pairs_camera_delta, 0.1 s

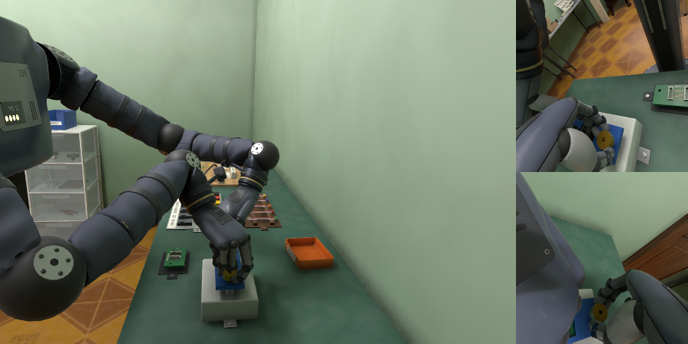R -55 195 679, -4 97 24, 87 15 -47, 21, tips 15 29 124, 23 65 125, 6 65 125, -10 40 64, -21 39 58. L -69 166 794, -4 97 24, 61 -17 77, 21, tips 15 -29 123, 23 -65 125, 6 -65 124, -10 -40 64, -21 -39 58. Base. Camera 446, 4 -97 -24

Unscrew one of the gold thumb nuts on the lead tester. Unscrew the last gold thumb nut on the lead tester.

R: position x=+1 y=+0 z=-1 rotation rx=+0.6 ry=-14.9 rz=-3.7 grip=-16 thumb thumb_x=+1 thumb_y=+14 thumb_z=-4 index index_x=-1 index_y=-7 index_z=-2 middle middle_x=+0 middle_y=-7 middle_z=-2 ring ring_x=+0 ring_y=+0 ring_z=-3 little little_x=+1 little_y=+0 little_z=-2 | L: position x=-1 y=-1 z=-1 rotation rx=+0.6 ry=-14.9 rz=-3.7 grip=-16 thumb thumb_x=+2 thumb_y=-16 thumb_z=-4 index index_x=-1 index_y=+7 index_z=-2 middle middle_x=+0 middle_y=+7 middle_z=-2 ring ring_x=+0 ring_y=+0 ring_z=-3 little little_x=+1 little_y=+0 little_z=-3 | base forward=+0 left=+0 turn_left=+0.0
